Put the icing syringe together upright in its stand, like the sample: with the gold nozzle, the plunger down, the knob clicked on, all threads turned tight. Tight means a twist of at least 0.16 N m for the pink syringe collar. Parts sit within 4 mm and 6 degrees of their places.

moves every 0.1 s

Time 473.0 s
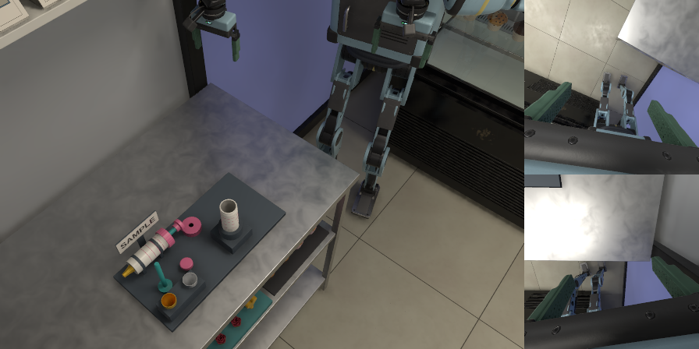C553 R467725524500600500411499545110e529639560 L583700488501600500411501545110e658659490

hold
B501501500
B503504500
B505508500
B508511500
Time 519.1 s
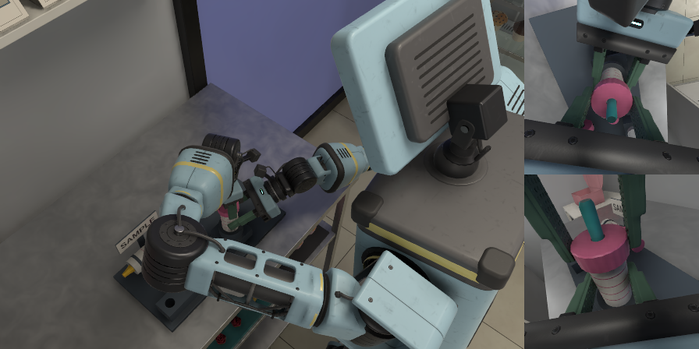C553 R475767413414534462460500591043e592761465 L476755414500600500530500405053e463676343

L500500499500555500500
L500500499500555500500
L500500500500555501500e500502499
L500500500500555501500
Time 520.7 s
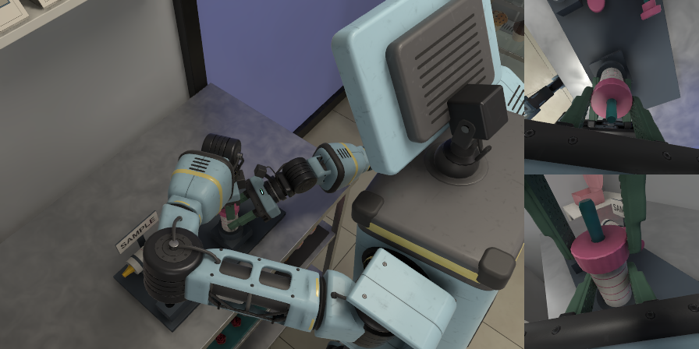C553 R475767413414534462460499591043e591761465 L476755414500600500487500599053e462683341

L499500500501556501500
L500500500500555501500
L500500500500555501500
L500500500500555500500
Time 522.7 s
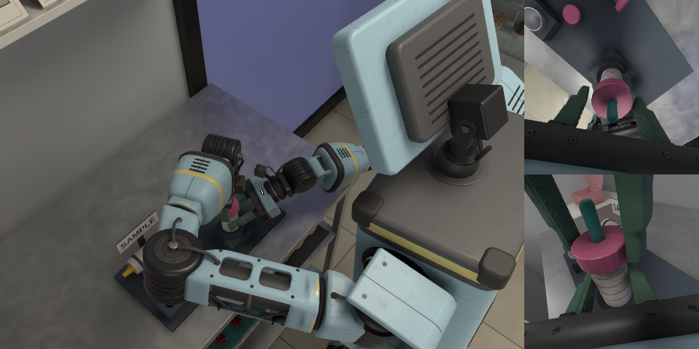C553 R475767413414534462460500591043e591761465 L476755414500600500504500600063e462683341

L500500500500445500500e501495502
L500500500500445499500
L500500500500445499500
L500500500499445499500
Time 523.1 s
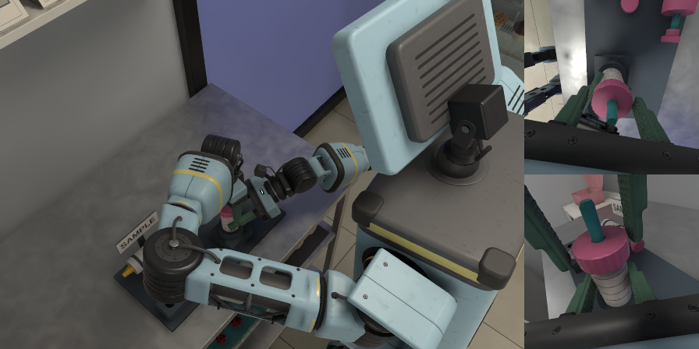C553 R475767413414534462460500591043e592761465 L476755414500600500429500570063e462682341

L500500500499445500500e501495502
L500500500500445500500
L500500500500445500500
L500500500500445499500e501495501
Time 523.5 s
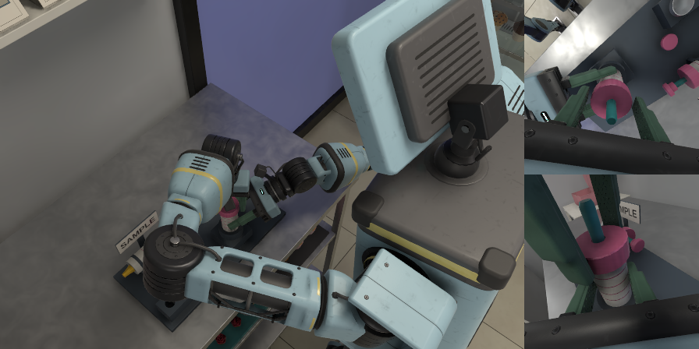C553 R475767413414534462460500591043e592761465 L476755414500600500400500505063e462681341

L500500500500445499500
L500500500499445500500
L500500500499445500500
L500500500500445500500
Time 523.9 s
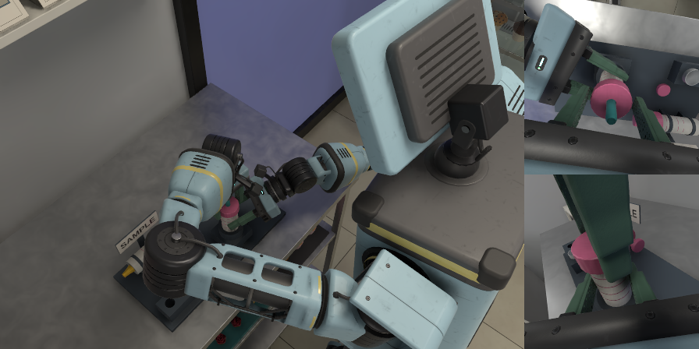C553 R475767413414534462460500591043e592761465 L476755414500600500436500423063e463679342

L500500500500445499500e501494501
L500500500500445499500
L500500500500445500500
L500500500500445500500
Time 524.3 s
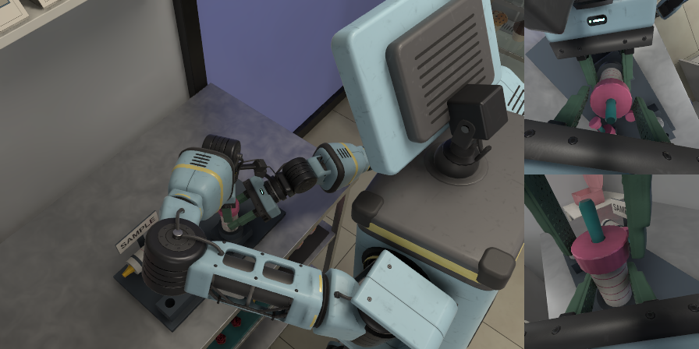C553 R475767413414534462460500591043e592761465 L476755414500600500514500401063e463677342

L500500500499445499500e502493503
L500500500499445499500
L500500500500449500500
L500500500500468500500
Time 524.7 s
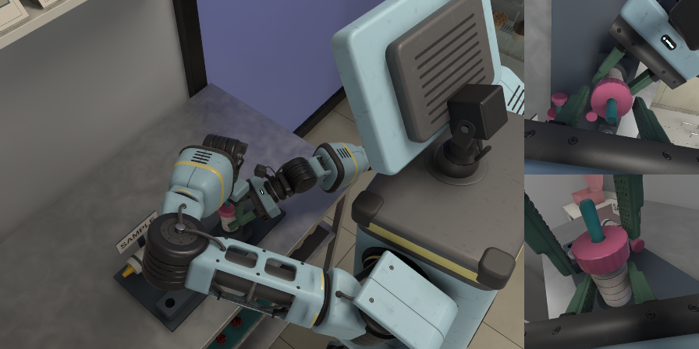C553 R475767413414534462460500591043e592761465 L476755414500600500581500442063e464674343

hold
hold
L500500500500500500500
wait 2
L500500500500500500494
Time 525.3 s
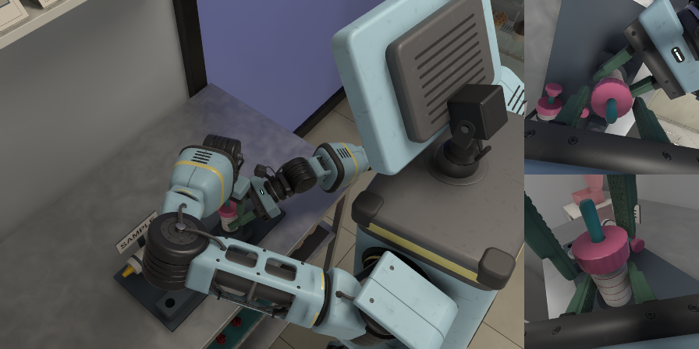C553 R475767413414534462460500591043e592761465 L476755414500600500587500450063e464674343

hold
L500500500500500500494
hold
L500500500500500500494
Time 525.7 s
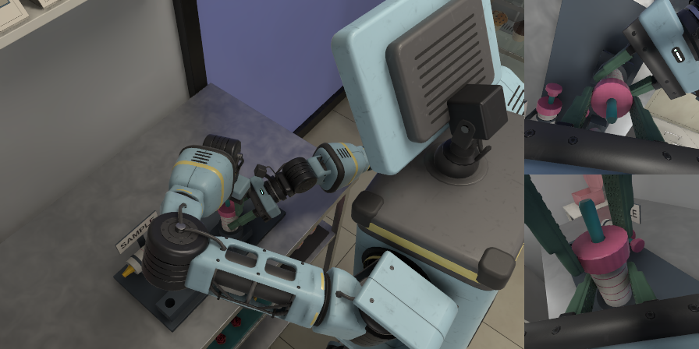C553 R475767413414534462460500591043e592761465 L476755414500600500587500451053e464674343

hold
L500500500500504500500
L500500500500522500500
L500500500500541500500
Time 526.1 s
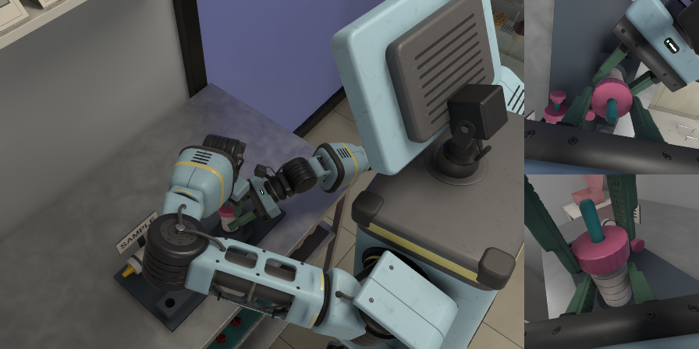C553 R475767413414534462460500591043e592761465 L476755414500600500574500432052e464675343

L500500500500550500500
L500500500500552500500
L500500500500552500500e499502499
L500500500500552501500
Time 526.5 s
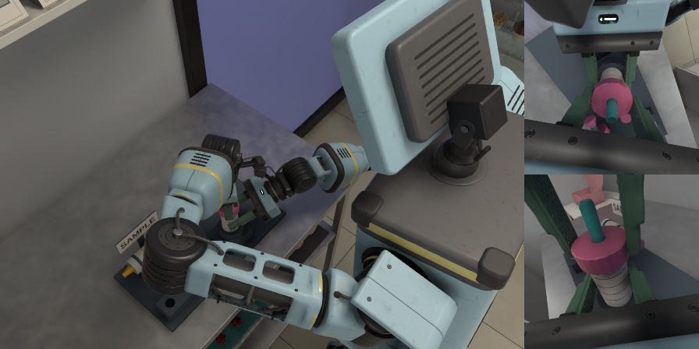C553 R475767413414534462460500591043e591761465 L476755414500600500505500400052e463677342

L501500500500552501500
L500500500500553500500
L500500499500552500500
L500500499500552501500e500501499
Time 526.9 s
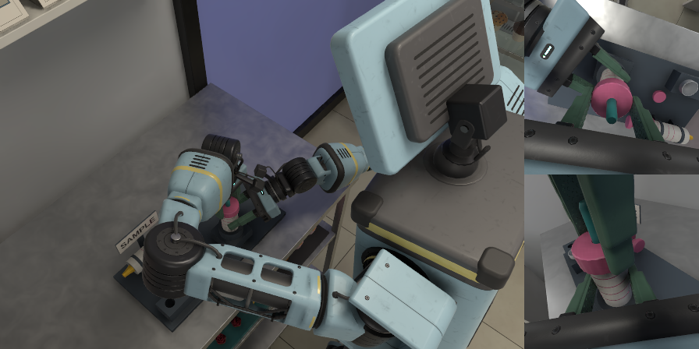C553 R475767413414534462459500591043e591761465 L476755414500600500433500426052e462679342

L500500499500552501500
L500500500500552500500
L500501500500552500500
L500500499500552501500e500501499
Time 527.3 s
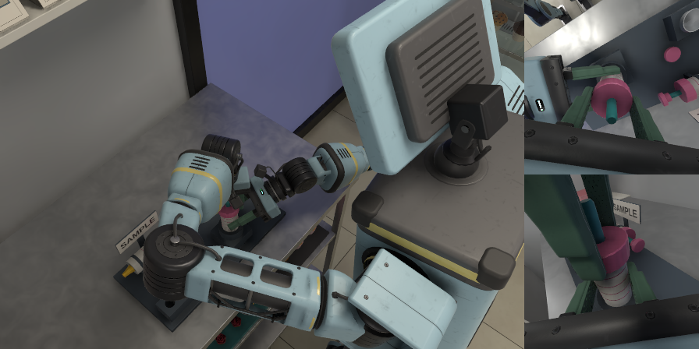C553 R475767413414534462459500591043e591761465 L476755414500600500400500495052e462681341

L500500499500552501500
L500500500500553501500
L500501500500553500500
L499500500500552500500
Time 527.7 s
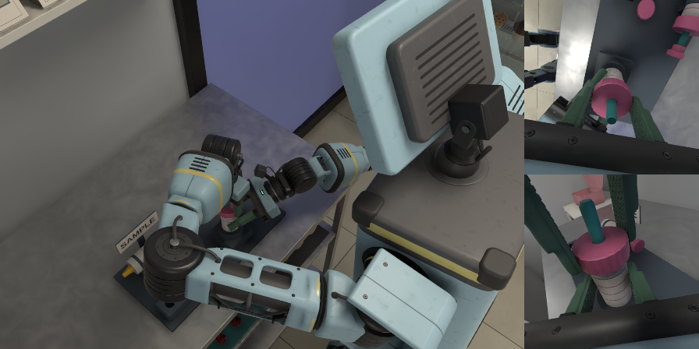C553 R475767413414534462460500591043e592761465 L476755414500600500427500568052e462682341

L499500499501552501500e499500499
L500500499501552501500
L500500500500552501500
L499500500500552501500
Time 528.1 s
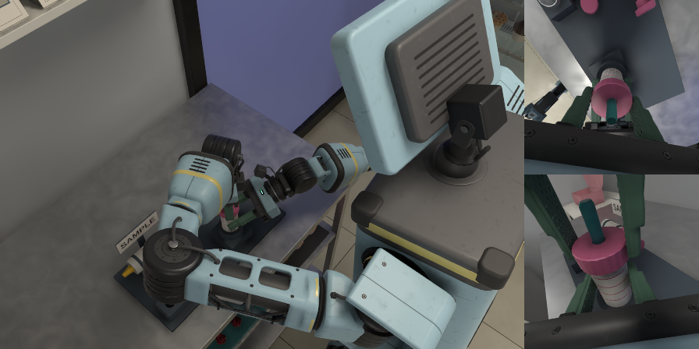C553 R475767413414534462460499591043e591761465 L476755414500600500496500600052e462683341

L499500500500552500500
L499500500501552500500e500500499
L500500500501552501500
L500500500501549501500
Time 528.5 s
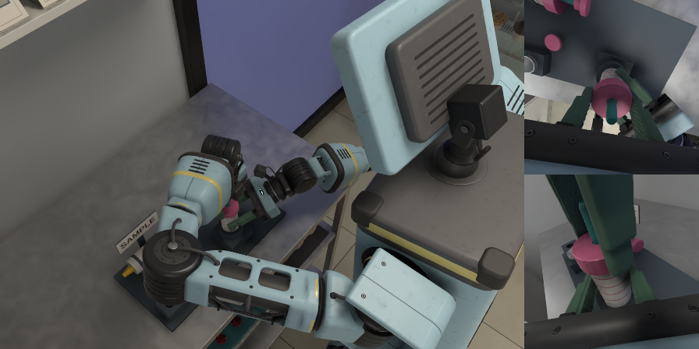C553 R475767413414534463461499592043e591761465 L476755414500600500566500575054e462684341

L500500500500532500500
hold
hold
hold
R501500500500498500523 L500500499500501500513
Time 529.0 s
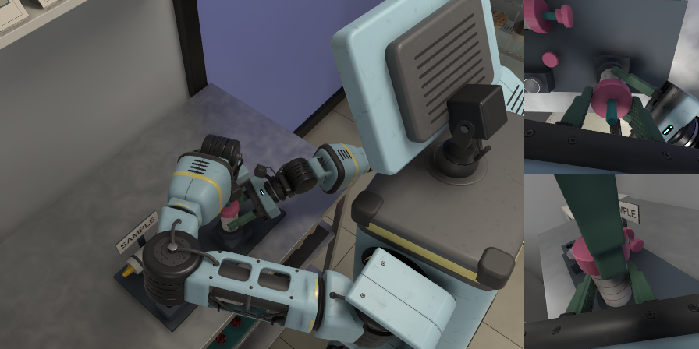C553 R475767413414534463461500592043e592762464 L476755414500600500579500562053e462684341

hold
hold
R500500499 L500500500500501500500
hold
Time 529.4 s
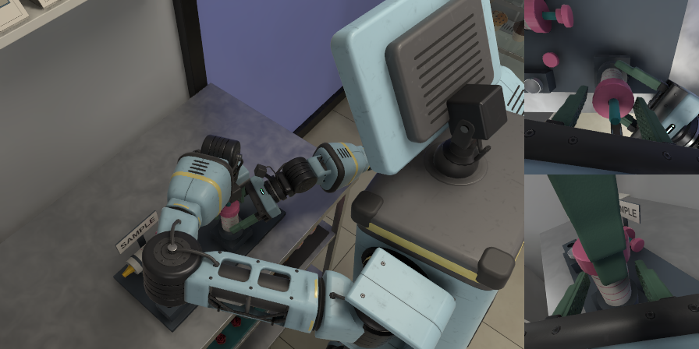C553 R475768413414534462459500591066e592761465 L476755414500600500579500561066e462684340

hold
R504498502 L500494500
R511495505 L500485500
R520491509 L497473498
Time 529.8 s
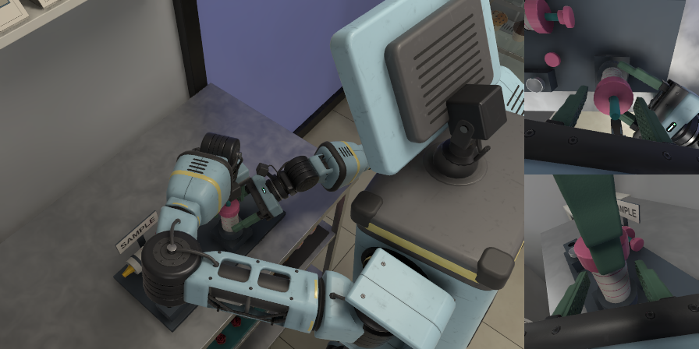C553 R477766414414534462459500591066e593761467 L476752414500600500579500561066e462683340

R529487513 L492462494
R533481514 L483465486500500500494
R531476513 L470481476e499490472
R524476510 L462500470499500500494
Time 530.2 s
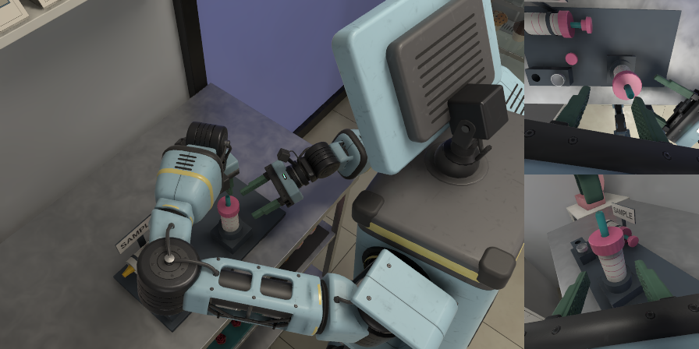C553 R491759420414534462459500591066e604759474 L469740408500600500579500561060e461677332

R516481508 L460514469
R510490505 L464528471
R504495502 L469536475
L476542481
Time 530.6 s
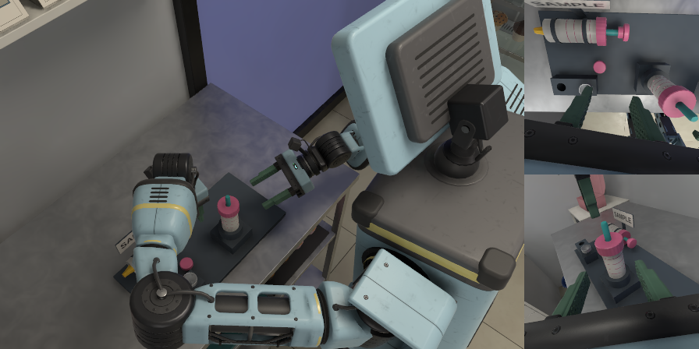C553 R496753422414534462459500591066e608757477 L453750395501600500579500561054e460683320

L482548486
L489550492e499519499
L495549497e499518504
L499542499501500501500
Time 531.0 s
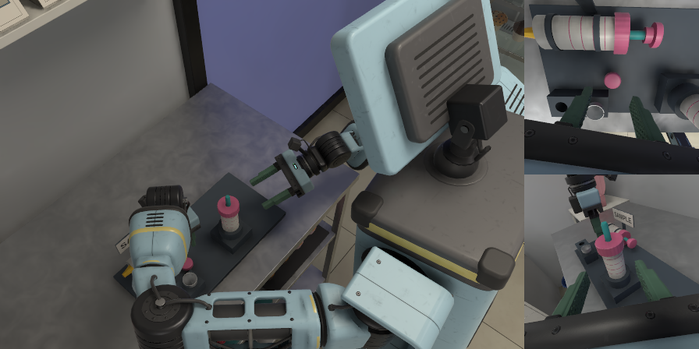C553 R495753422414534462459500591066e608757477 L448771391501600499579500561054e460692320

L500531500
L501518500
L501508500
hold
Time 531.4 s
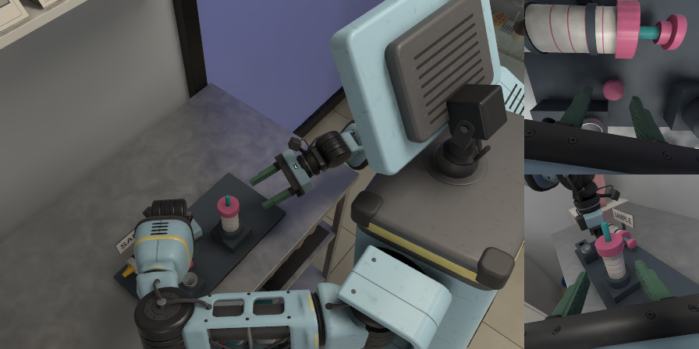C553 R495753422414534462459500591066e608757477 L448780391500600500579500561054e460697321

hold
hold
L501510501
L501519501
L501521501
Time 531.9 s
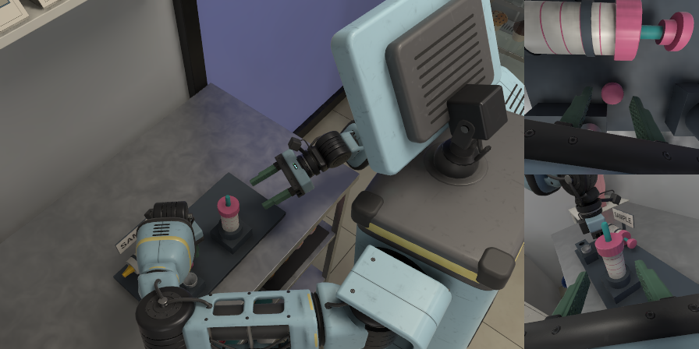C553 R495753422414534462459500591066e608757477 L448784391500600500579500561054e460699322

L500515501
L500508500
hold
L500500500
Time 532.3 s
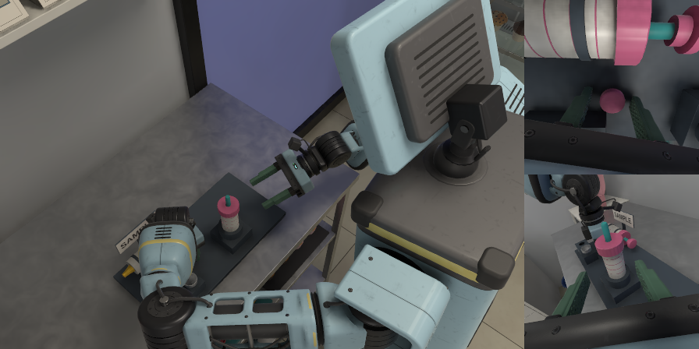C553 R495753422414534462459500591066e608757477 L448788392500600500579500561054e460701323

L501500500500500500460
L501500500500500500460
L500500500500500500460
L500500500500500500467
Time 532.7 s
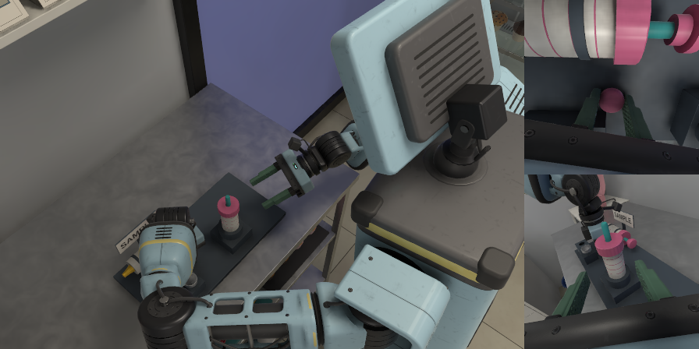C553 R495753422414534462459500591066e608757477 L448789392500600500579500561032e460701323

L500500500
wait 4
L500491500
L500480500
L501467502
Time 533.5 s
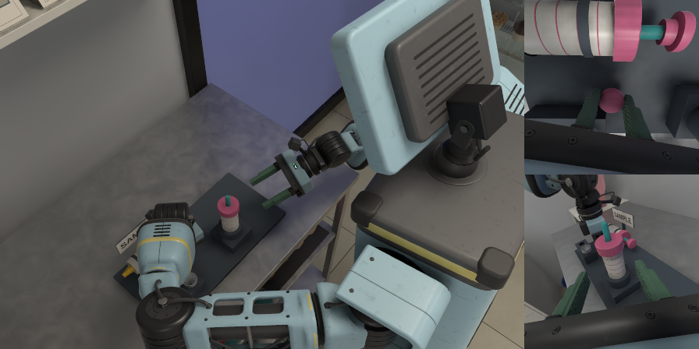C553 R495753422414534462459500591066e608757477 L448783392500600500579500561032e460699322

L504459503
L508454506e500476499
L512453510e500475503
L517454514
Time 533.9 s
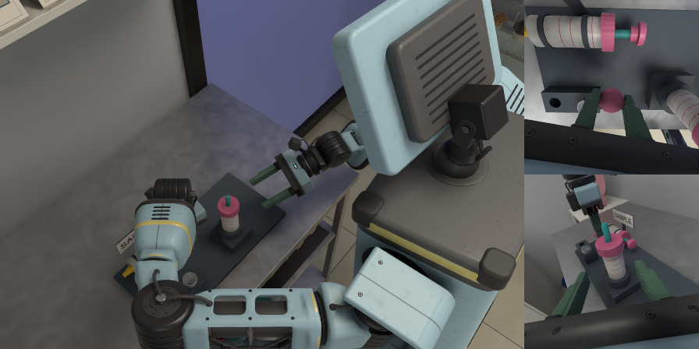C553 R495753422414534462459500591066e608757477 L452763395499600501579500561032e460690321

L522459516
L525461520
L528464522
L530466524
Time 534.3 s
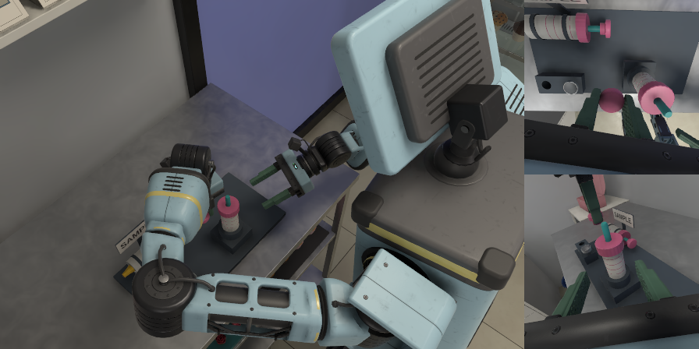C553 R495753422414534462459500591066e608757477 L464746404499600500579500561032e460682327

L530468525
L530473524e506482527
L527480522
L517496514500500499500
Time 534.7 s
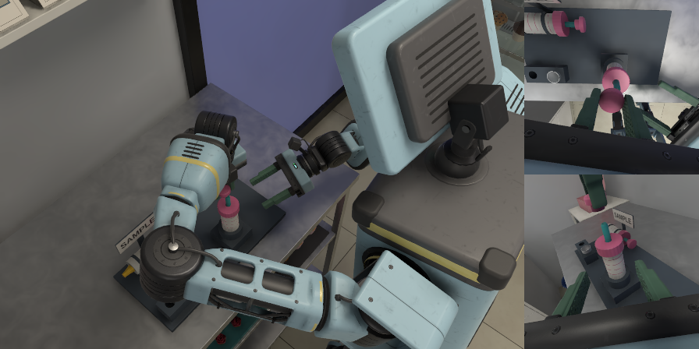C553 R495753422414534462459500591066e608757477 L476736414499600500579500561032e463675338

L506511505
L501511501
hold
hold
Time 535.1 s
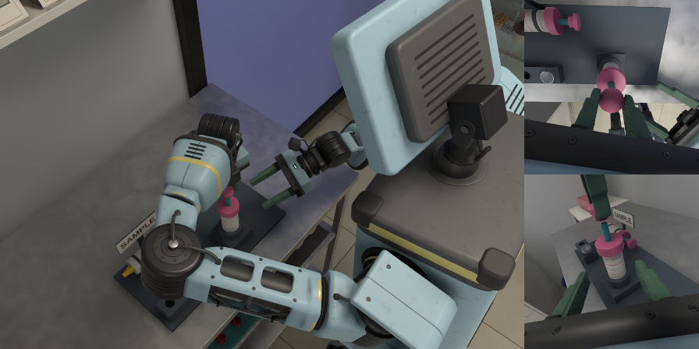C553 R495753422414534462459500591066e608757477 L476739414500600500579500561032e463676339

hold
L499505500
L498509499
L499510499
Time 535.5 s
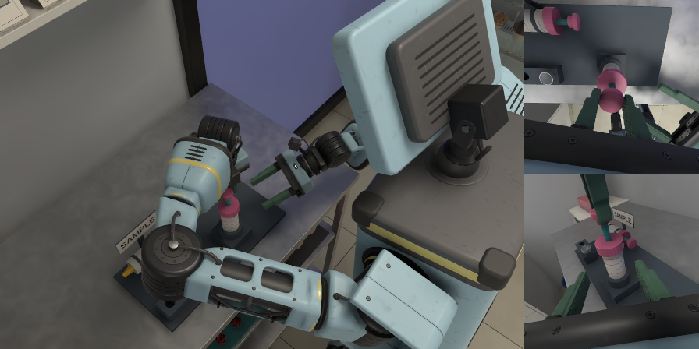C553 R495753422414534462459500591066e608757477 L476741414500600500579500561032e462677339

L500509500
L501510501
L500509501
hold
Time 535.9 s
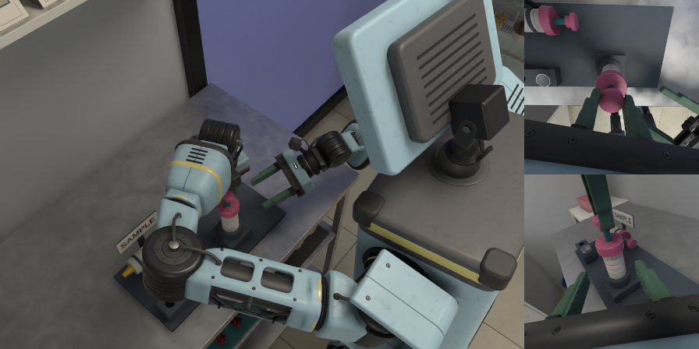C553 R496753422414534462459500591066e608757477 L476744415500600501579500561032e462679340

hold
L499500499
L500493499
L500487499
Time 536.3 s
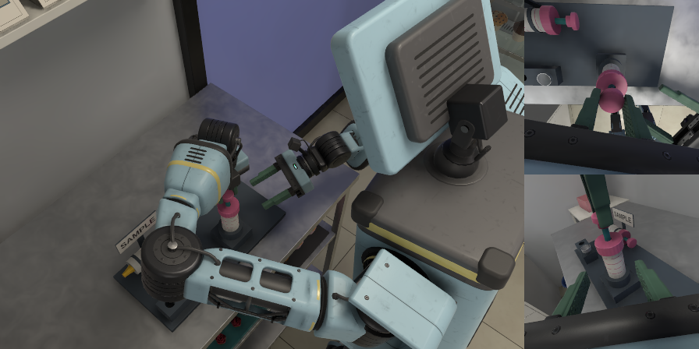C553 R495753422414534462459500591066e608757477 L476743414500600500579500561032e462679340

L500484500
L500491500
L500497500
hold
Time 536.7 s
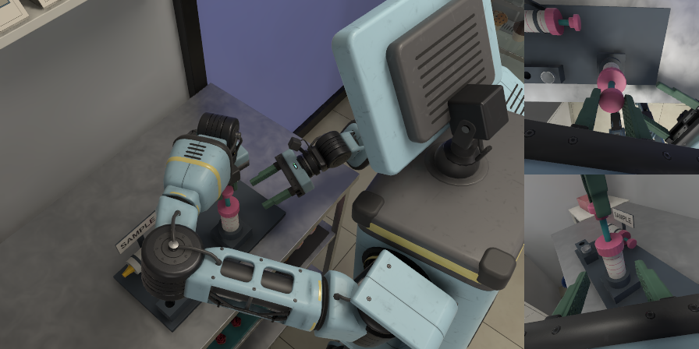C553 R495753422414534462459500591066e608757477 L476739414500600500579500561032e463677339

hold
L500506500
L500512500
L500513500
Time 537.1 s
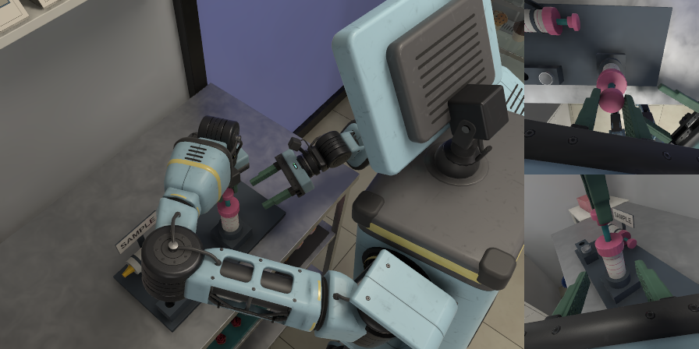C553 R495753422414534462459500591066e608757477 L476742414500600500579500561032e462678339

L500510500
hold
L500502500
hold
hold
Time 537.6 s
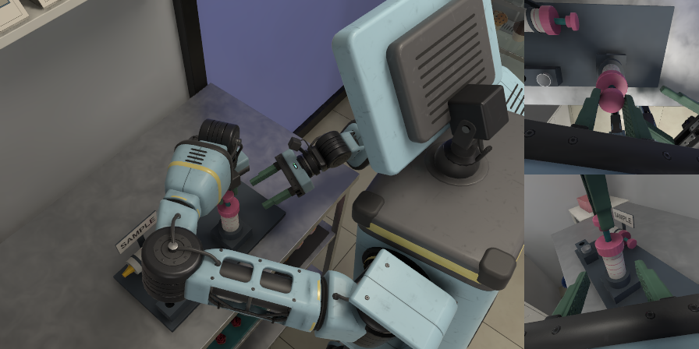C553 R495753422414534462459500591066e608757477 L476744414500600500579500561032e462679340

R505496507 L500501500500500500532
R511492516 L500499500
R517487524 L500492500e501492500
R521485528 L500482499
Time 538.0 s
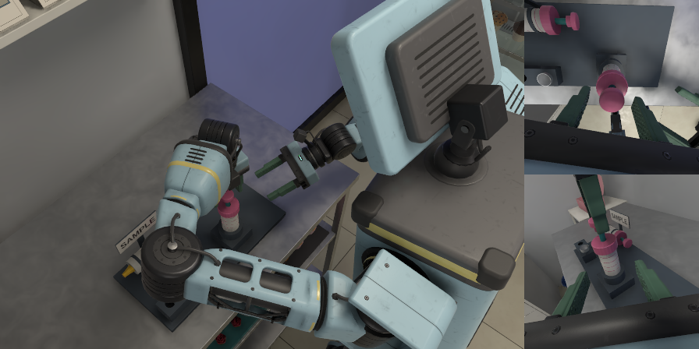C553 R500750428414534462459500591066e613753483 L476742414500600500579500561064e462678340

R518486525 L499473491
R513491517 L496469480
R506495508 L493475466
L491484456
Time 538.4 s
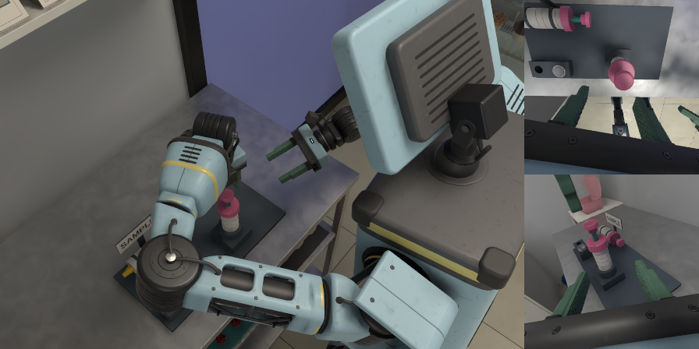C553 R506746436414534462459500591066e620746490 L475731406500600501579500561064e462673330

L491490454
L492492458499500500500e503498458
L494493468
L496495479
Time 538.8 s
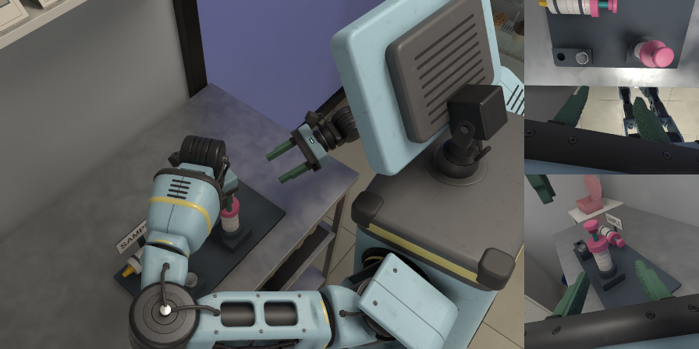C553 R506745436414534462459500591066e620746490 L471727388500600500579500561064e463673312

L498498490
hold
hold
hold
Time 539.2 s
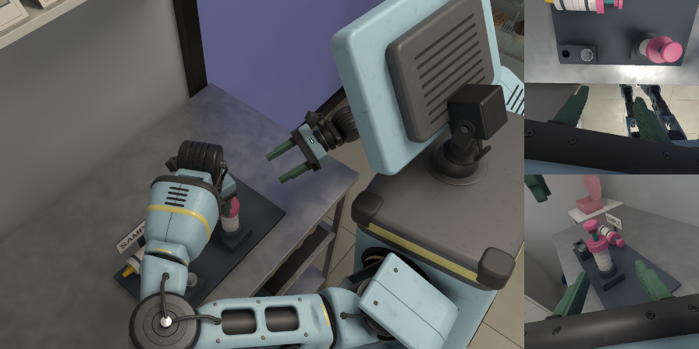C553 R506746436414534462459500591066e620746490 L471726386500600500579500561064e463673310

hold
R500500500
hold
hold
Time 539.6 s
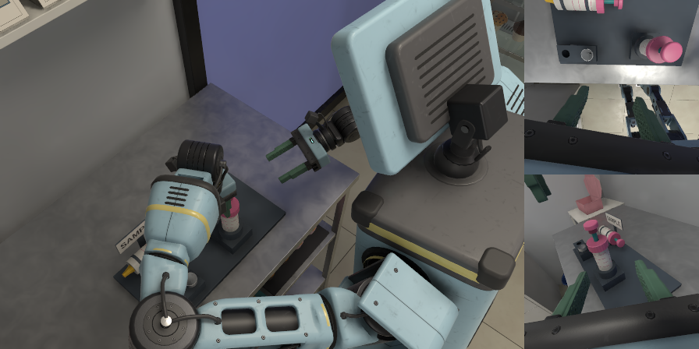C553 R506746436414534462459500591066e620746490 L471726386500600500579500561064e463673310

hold
hold
hold
hold
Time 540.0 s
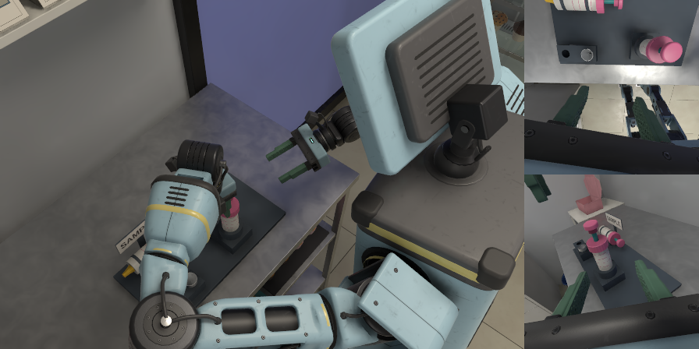C553 R506746436414534462459500591066e620746490 L471726386500600500579500561064e463673310

done
